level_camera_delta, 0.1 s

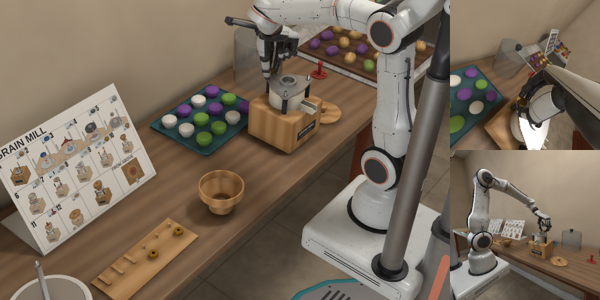R 149 1058 1696, 0 100 -2, 36 2 93, 24, tips 21 44 177, 33 89 178, 9 89 178, -14 57 94, -31 55 85. Base. Camera 1275, 1 63 78, 100 -1 0

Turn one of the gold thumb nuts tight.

R501498500502474502491t500505500i501497500m500497500r500500500l500500500 B500500500
